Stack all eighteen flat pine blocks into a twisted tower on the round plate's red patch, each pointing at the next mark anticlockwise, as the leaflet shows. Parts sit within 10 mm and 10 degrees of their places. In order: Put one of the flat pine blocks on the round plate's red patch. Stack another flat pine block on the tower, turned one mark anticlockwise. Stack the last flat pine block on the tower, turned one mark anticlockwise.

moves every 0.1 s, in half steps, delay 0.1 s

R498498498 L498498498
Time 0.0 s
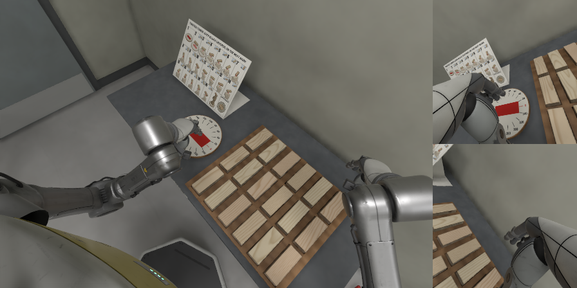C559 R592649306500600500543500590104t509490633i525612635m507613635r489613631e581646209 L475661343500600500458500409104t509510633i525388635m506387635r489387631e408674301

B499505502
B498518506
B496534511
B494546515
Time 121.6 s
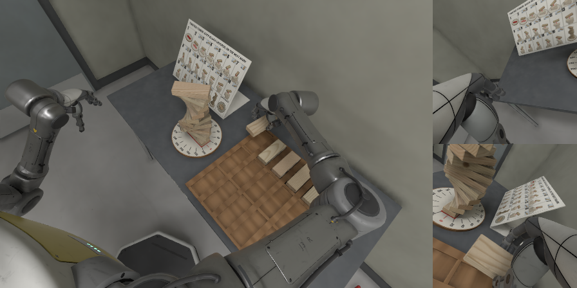C559 R542674382500600500446500584045t513519634i526580635m507580635r489545563e562608276 L382661374500600499489499401104t509510633i525388635m506387635r489387631e341672301

R468390500500512500500t500517497r500501498
R462392498500512500500t500516497
R456396501498514502500t500516498m499491498r500502499
R448400501500514502500t500515498i499493499m499492498
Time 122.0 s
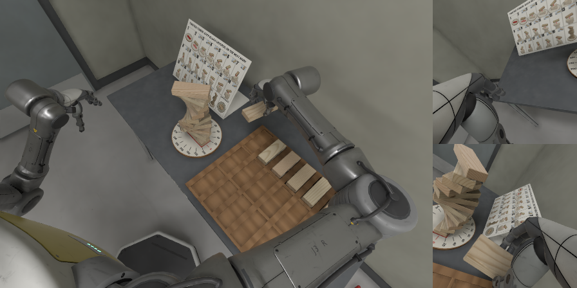C559 R535651382500600500454500589045t513519634i526580636m507580636r489546561e565597274 L382661374500600499489499401104t509510633i525388635m506387635r489387631e341672301

R438404504500512500500t500515498
R430410504500512500500t500514498
R422418507500514500500t500514498m500493498
R412430507500514500500t500514498i499494499e479470543
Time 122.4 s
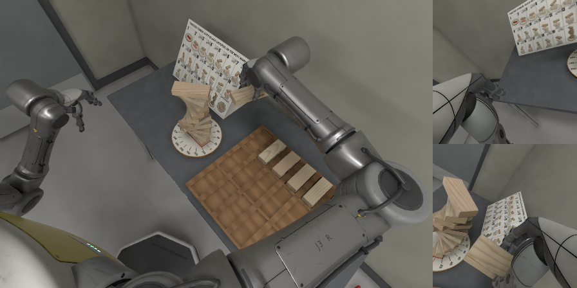C559 R521633384500600500463500593045t513518634i526580636m507580636r489547560e564590279 L382661374500600499489499401104t509510633i525388635m506387635r489387631e341672301

R402442508500512500500t500514498
R396458510500512500500t500515498
R393474513500512500500t500515498
R391490513500514500500t500515498
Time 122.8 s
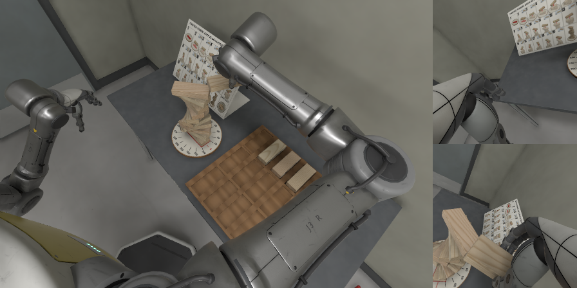C559 R500624386500600500472500596045t513518634i526580636m507580636r489547560e558587290 L382661374500600499489499401104t509510633i525388635m506387635r489387631e341671301

R391502513500514500500t500515498
R401512512500512500500t500514498
R416518509500510500500t500514498e449516549
R440516506t500514498e462512534
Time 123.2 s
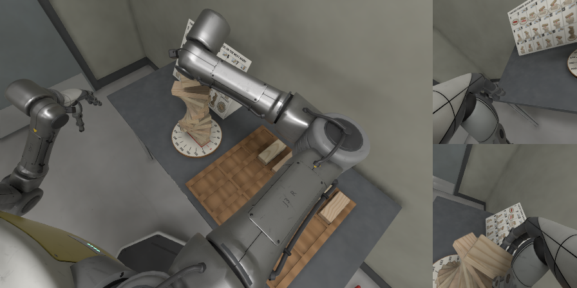C559 R480626390500600499481501598045t513518634i525580636m507580636r489547560e547590302 L382661375500600499489499401104t509510633i525388635m506387635r489387631e341671301

R462512502502502502500t500514498e475510522
R484506501502502502500t500514498
R496500498t500514498
Rt499514498
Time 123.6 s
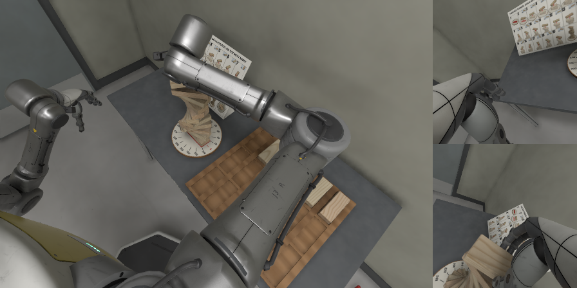C559 R474628391499600500483500599045t513518634i525580636m507580636r489547560e544591305 L382661374501600499489499401104t509510633i525388635m506387635r489387631e341671301

Rt499514498
Rt499514498
Rt499514498
Rt499514498
R502498496t499514498
Rt499514498
R502498496t499514498
Rt499514498
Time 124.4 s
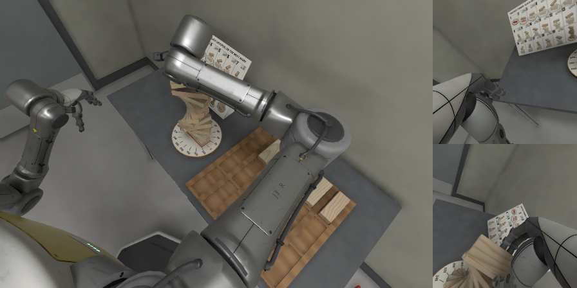C559 R475628390499600500483500599045t513518634i525580636m507580636r489547560e544591304 L382661374501600499489499401104t509510633i525388635m506387635r489387631e341671301

Rt499514498
R500504498t499514498
R500518498t499514498
R498524496t499514498
R500524496t499514498
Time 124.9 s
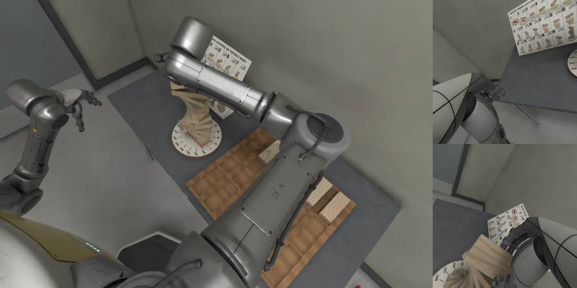C559 R475631390499600500483500599045t513518634i525580636m507580636r489547560e544594304 L382661374501600499489499401104t509510633i525388635m506387635r489387631e341671301

R500518496t499507499i500497499m500496499
R500510498t500501500i500499500m500499500
R500504498t500499500i500501500m500501500
hold
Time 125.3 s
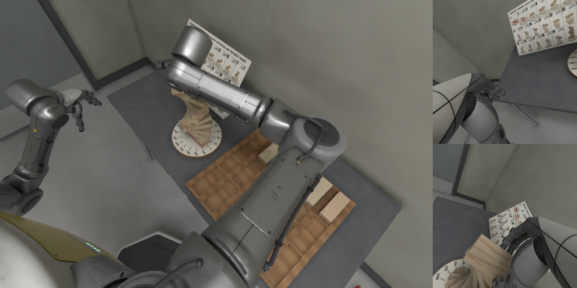C559 R474634390499600500483500599047t513517634i526581636m507580636r489547560e544596304 L382661374501600499489499401104t509510633i525388635m506387635r489387631e341671301

Rt500499500i500501500m500501500
Ri500502500m500501500
Rt499496500i500505500m500505500
Rt499494500i500508500m500509500r500498505
Rt499496500m500507500
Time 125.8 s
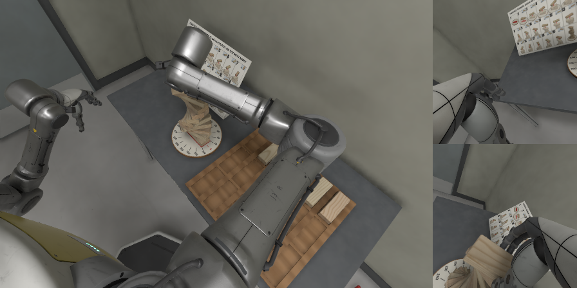C559 R474635390499600500483500599057t512513634i526586636m507587636r489546561e544596304 L382661374501600499489499401104t509510633i525388635m506387635r489387631e341671301

Rr500499506
R500494496r500499506
R500478496t500501500
R508458498r500499504
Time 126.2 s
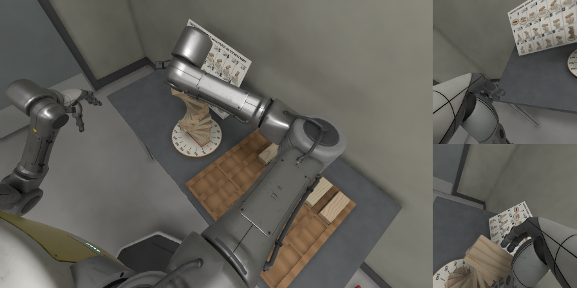C559 R474633390499600500483500599062t512511634i526590636m507590636r489544569e544595304 L382661374501600499489499401104t509510633i525388635m506387635r489387631e341671301

R536440494500496500500r500499502
R569438490500490500500
R595458486500488500500
R607486485500486500500e553482445
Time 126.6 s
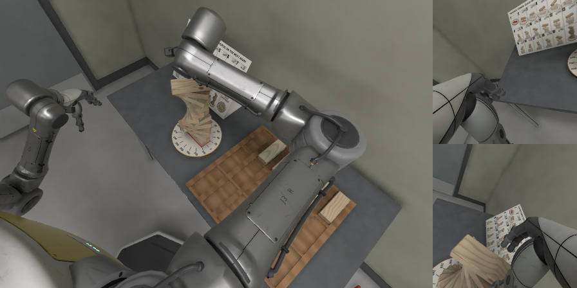C559 R487622389500600500478500597062t512512634i526590636m507590636r489543571e551588298 L382661374501600499489499401104t509510633i525388635m506387635r489387631e341671301

R607516485500486500500e549498443
R601538484500486500500e543512443
R595556482498488500500e535522448
R589564480498488500500e529524452
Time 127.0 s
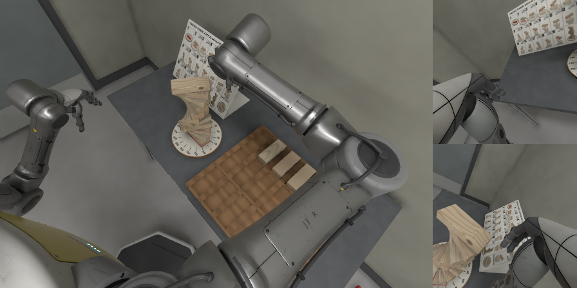C559 R508629386500600500468500595062t512512634i526590636m507590636r489543571e560589285 L382661374501600499489499401104t509510633i525388635m506387635r489387631e341671301

R581572481500486500500e523528456
R577578481500486500500e519528459
R573582479500488500500
R571584478500488500500
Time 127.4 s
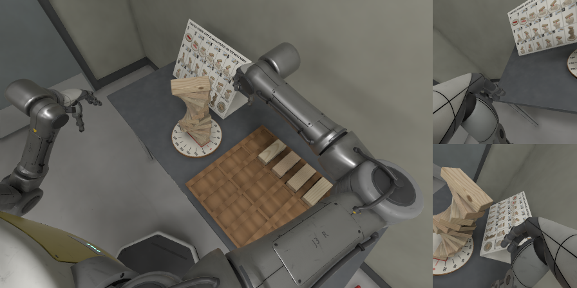C559 R525646382499600500459500591062t512512634i526590636m507590636r489543571e565595276 L382661374501600499489499401104t509510633i525388635m506387635r489387631e341672301

R565584478500486500500
R563586478502486500500
R561588478502486500500
R559590476500488498500
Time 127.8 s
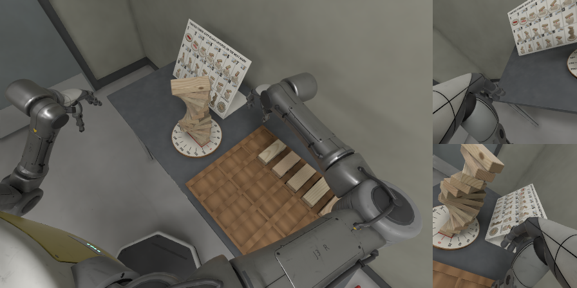C559 R538664378499600500449499586062t512512634i526590636m507590636r489543571e566602271 L382661374500600499489499401104t509510633i525388635m506387635r489387631e341672301

R555590475500488498500
R552592473500486500500
R552592473500486500500
R550592473500486498500
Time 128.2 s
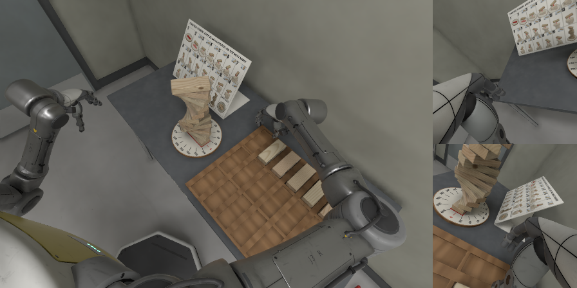C559 R550684372499600500441500581062t512512634i526590636m507590636r489543571e564611269 L382661374500600499489499401104t509510633i525388635m506387635r489387631e341672301

R544584473500488498500
R537572476500490498500e481534511
R525550482500494500500e483522513
R515534487500496500500
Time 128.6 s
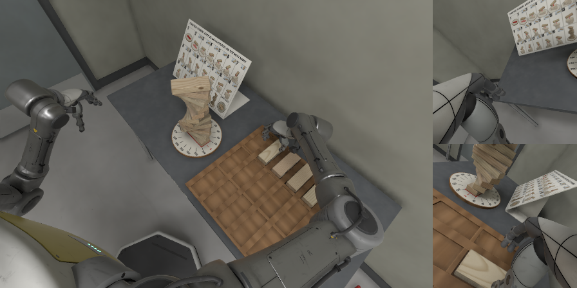C559 R558700368499600500435500576062t512512634i526590636m507590636r489543571e561619270 L382661374500600499489499401104t509510633i525388635m506387635r489387631e341672301

R507514492
hold
hold
hold
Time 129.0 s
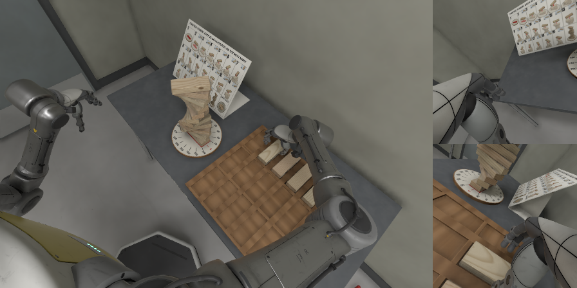C559 R559702367499600500435500576062t512512634i526590636m507590636r489543571e560620270 L382661374500600499489499401104t509510633i525388635m506387635r489387631e341671301

hold
R498498500
R496498500
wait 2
R498496498
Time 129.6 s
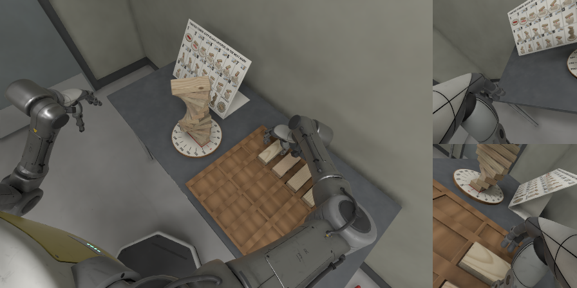C559 R559702367499600500435500576062t512512634i526590636m507590636r489543571e560620271 L382661374500600499489499401104t509510633i525388635m506387635r489387631e341671301

hold
R498500498
R498512498
R498526498i500499500m500498500
R498534498t501504500i500495500m500494500
R498536498t501507500i500492500m500491500
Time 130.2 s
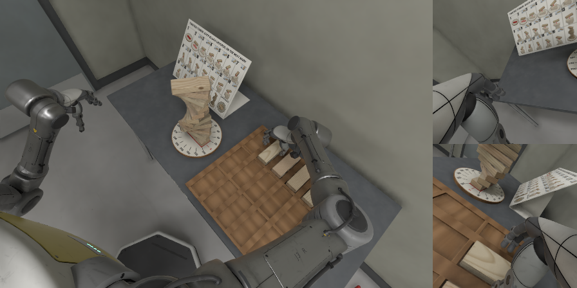C559 R559706367499600500435500576061t512512634i526589636m507589636r489543571e558622272 L382661374500600499489499401104t509510633i525388635m506387635r489387631e341671301

R498526498t502510500i500495500m500494500
R500516498t501504500i500495500m500494500
Rt500500499i500499499m500498499
R498498498t500511498i499493499m500493498r500500498
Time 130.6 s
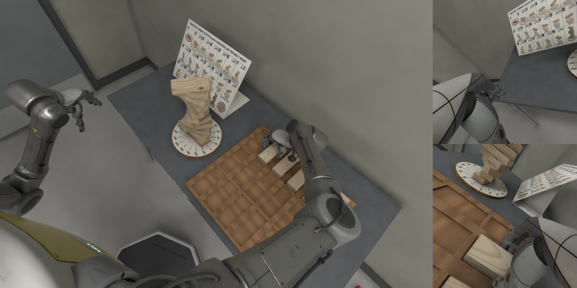C559 R559711367499600500435500576048t513518634i526582636m507582636r489543571e556625274 L382661374500600499489499401104t509510633i525388635m506387635r489387631e341671301

R498478498t502524495i499489498m499488496r500500497
R496454498t503532492i499486497m499485495r500500497
R486424501t502529492r500500497e529458482
R474404502500502500500t502529493i499485498m500485496r500500497e535446480
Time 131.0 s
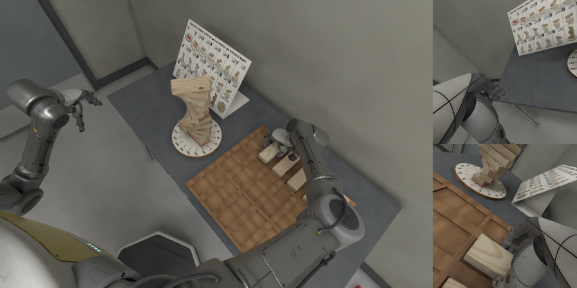C559 R558706367500600500435500576044t514520634i526580635m507580635r489543568e560620271 L382661374500600499489499401104t509510633i525388635m506387635r489387631e341671301

R466392504500504500500t502526494i499487498r500500497e533444482
R462392506500504500500t501524495m499487497r500500497e527444486
R458394507500504500500t501521496i499490498m499489497r500501497
R458394509500504502500t501517497i499492499m499490498r500501497
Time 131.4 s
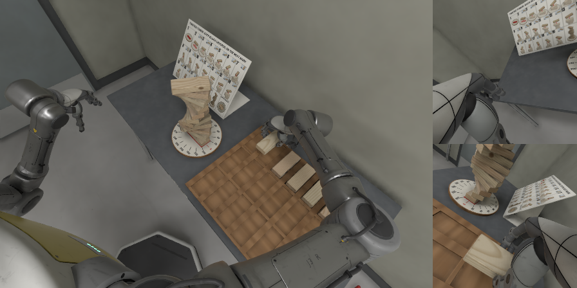C559 R552684368500600500437500578044t514520634i526580635m507580636r489543564e567608266 L382661374500600499489499401104t509510633i525388635m506387635r489387631e341672301

R459396511500504502500t501515498i499493499m500492498
R457398513500504502500t500514498i499494499r500501498
R453398513500504500500t500513498m500493498
R451400515498504500500t500513498r500501499
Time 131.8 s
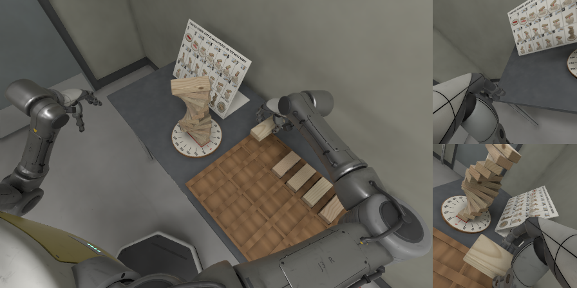C559 R543663371500600500439500580045t513519634i526580636m507580636r489545561e569599266 L382661374500600499489499401104t509510633i525388635m506387635r489387631e341672301

R447402515498504502500t500513498i499495499r499502499e497456522
R443404518500504502500t500514498i499494499e494454530
R439408520500504500500t500514498
R435410522500504500500t501515498m499492498
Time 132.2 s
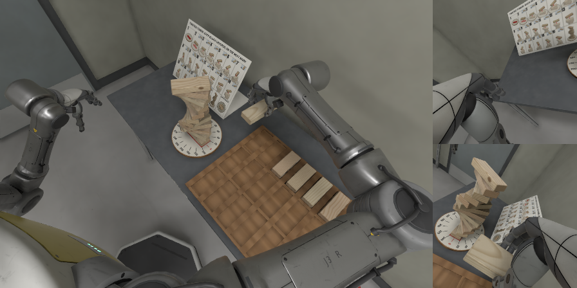C559 R532643375500600500442500581045t513519634i525580635m507580636r489547560e568589271 L382661374500600499489499401104t509510633i525388635m506387635r489387631e341671301

R431416522500504500500t501515498
R423422523500504500500t500515498
R415432525500504500500t500515497
R409440526500504500500t500515497
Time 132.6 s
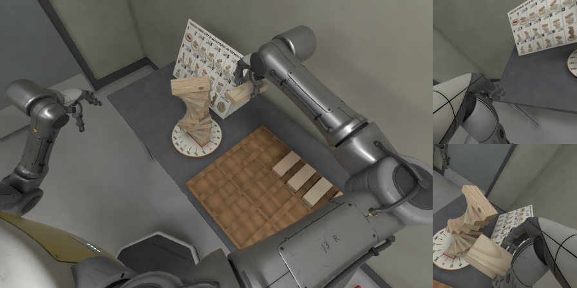C559 R517626380500600499445500583045t513519634i525580635m507580636r488547560e564583281 L382661374500600499489499401104t509510633i525388635m506387635r489387631e341671301

R403454526502504502500t500515497
R399468524502504500500t500516498i500493499
R395486521500504500500t500517497i500492499m500491497e456492559
R393498519500504500500t500518497
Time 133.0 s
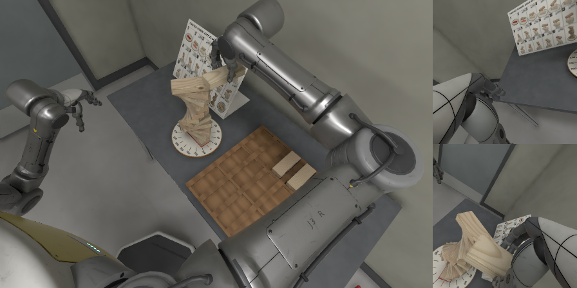C559 R497618386500600500447500585045t513519634i526580635m507580636r488547560e556580293 L382661374500600499490499401104t509510633i525388635m506387635r489387631e341672301

R403510516502504500500t500517497
R419518511502504500500t500516497
R442516506t500516497i499493499m500492498
R462512500t500516497
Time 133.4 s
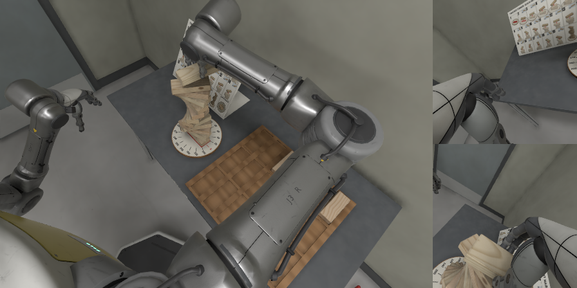C559 R478621390500600499450500586045t513519634i526580636m507580635r488547560e547583302 L382661374500600499489499401104t509510633i525388635m506387635r489387631e341672301

R482504497t500516498
R494500496t500516498
Rt500515498
Rt500515497
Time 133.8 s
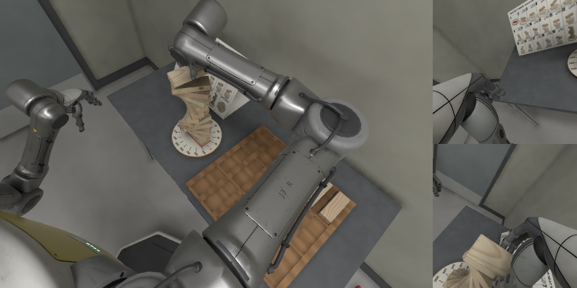C559 R474622390500600500450500586045t513519634i526580636m507580636r488547560e546583303 L382661374501600499489499401104t509510633i525388635m506387635r489387631e341672301

Rt500515497i499494499
Rt500514498m499493498
R502498496t500515498
R504498496t500516497i499493499m500492498
Rt500517497m500492498
Rt500516497
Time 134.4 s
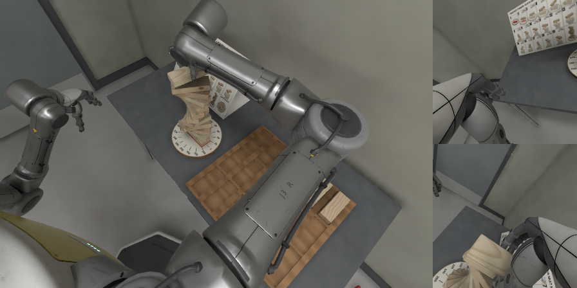C559 R475622390500600500450500586045t513519634i525580636m507580636r488547560e547584303 L382661374501600499489499401104t509510633i525388635m506387635r489387631e341672301

Rt500516498
Rt500515498
R500506496t500515498i500493499
R498518496t500515497
R498526496t499515497i500494499
R500524498500502500500t499514498m500493498
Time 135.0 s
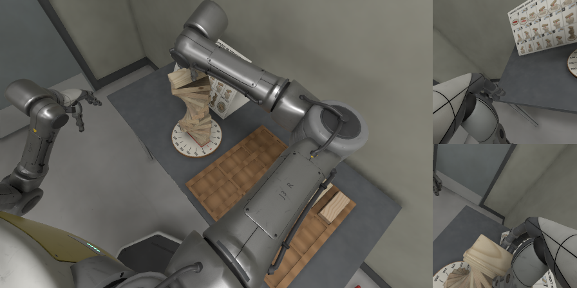C559 R474625390500600500450500586045t513519634i526580636m507580636r488547560e546586303 L382661374501600499489499401104t509510633i525388635m506387635r489387631e341672301

R500520496t500507499i500497499m500496499
R500512496t500500501i499500500m499500500
Rt500499500i500501500m500501500
R500500498
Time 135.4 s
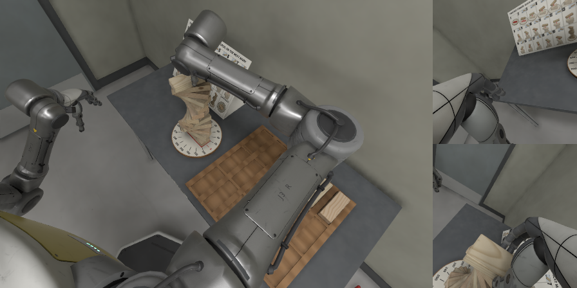C559 R474628390500600500450500587048t513517635i526581635m507581636r488547560e546588303 L382661374501600499489499401104t509510633i525388635m506387635r489387631e341672301

Ri500501500m500501500
Rt500499500i500502500m500501500
Rt499496500i500505500m500505500
Rt499493500i500508500m500508500r500498505
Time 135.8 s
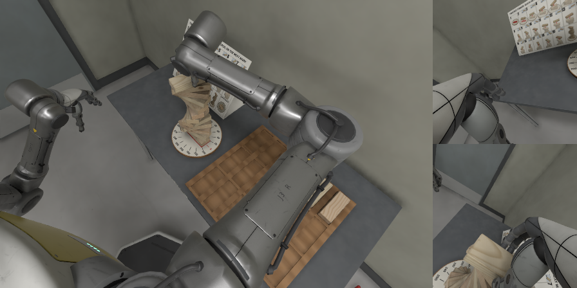C559 R474629390500600500450500587052t513515634i526584636m507583636r488547560e546588303 L382661374501600499489499401104t509510633i525388635m506387635r489387631e341672301

Rt499495500r500499505
Rt500498500r500499506
Rt500501500r501499505
Rr501499505
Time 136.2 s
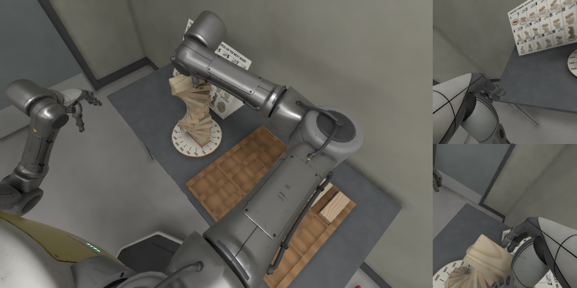C559 R474629390500600500450500587063t512511634i526590636m507590636r489545567e546588303 L382661374501600499489499401104t509510633i525388635m506387635r489387631e341672301

Rr500498504
hold
R500482496r500499501
R502462496
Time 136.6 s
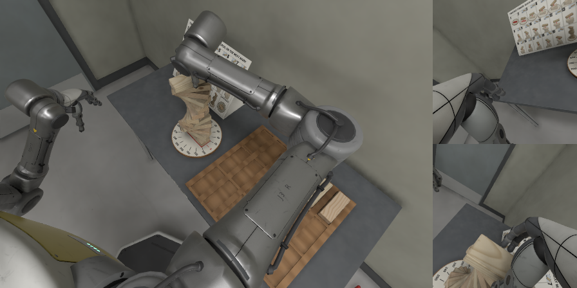C559 R474628390500600500450500587062t512512634i526590636m507590636r489543571e546587303 L382661374501600499489499401104t509510633i525388635m506387635r489387631e341672301

R532450492500498500500
R571448486
R603456480500496500500e549470449
R613470477500496500500e551474443
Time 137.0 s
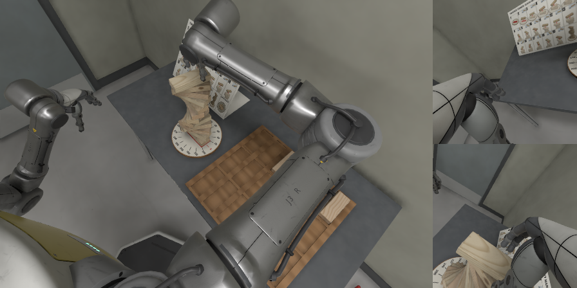C559 R487618388500600500449500586062t512512634i526590636m507590636r489543571e553581296 L382661374501600499489499401104t509510633i525388635m506387635r489387631e341672301

R613492479500496500500
R611514479498496500500
R603538478498494500500
R593560476500494500500
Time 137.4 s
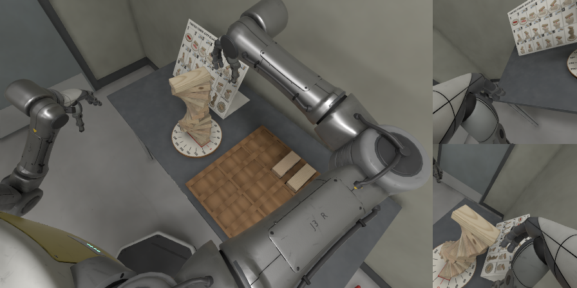C559 R510620383500600500446500584062t512512634i526590636m507590636r489543571e562581284 L382661374501600499489499401104t509510633i525388635m506387635r489387631e341671301

R581576477500496500500
R573584475500496500500
R567590474500496500500
R561592474500496500500e512534469
